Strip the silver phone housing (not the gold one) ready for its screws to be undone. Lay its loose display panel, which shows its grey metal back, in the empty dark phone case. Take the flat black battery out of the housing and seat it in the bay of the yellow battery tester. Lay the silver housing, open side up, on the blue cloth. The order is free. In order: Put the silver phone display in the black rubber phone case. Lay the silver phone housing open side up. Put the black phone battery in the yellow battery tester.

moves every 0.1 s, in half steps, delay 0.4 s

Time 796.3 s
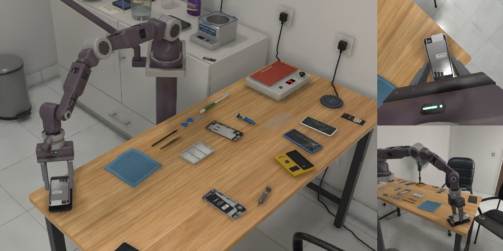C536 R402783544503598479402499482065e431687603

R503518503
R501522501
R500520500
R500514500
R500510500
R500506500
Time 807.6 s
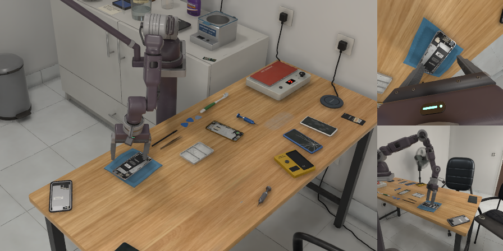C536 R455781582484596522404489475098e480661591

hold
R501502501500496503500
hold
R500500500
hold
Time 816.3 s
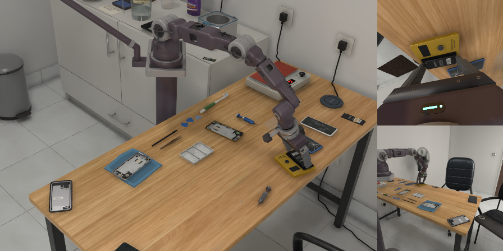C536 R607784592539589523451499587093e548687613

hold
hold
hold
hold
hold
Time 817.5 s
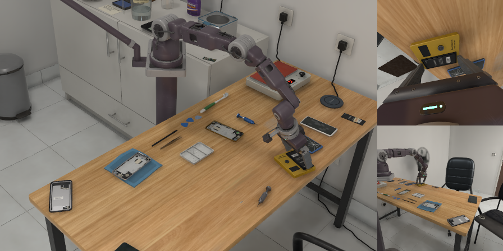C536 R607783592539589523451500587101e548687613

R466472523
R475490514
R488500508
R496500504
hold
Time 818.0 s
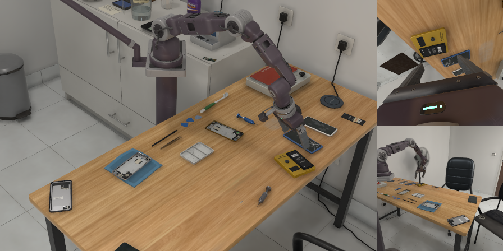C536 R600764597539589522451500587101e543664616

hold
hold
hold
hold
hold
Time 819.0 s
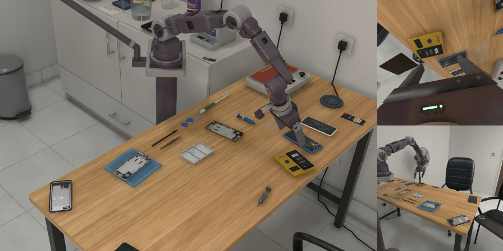C536 R599764598539589523451499587101e542663616

hold
hold
hold
hold
hold
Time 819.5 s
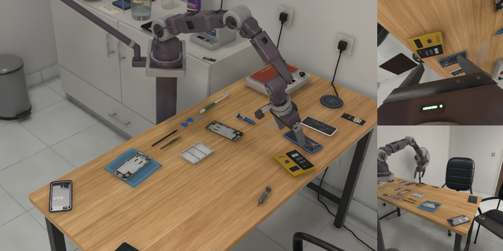C536 R599764598539589523451499587101e542663616

done
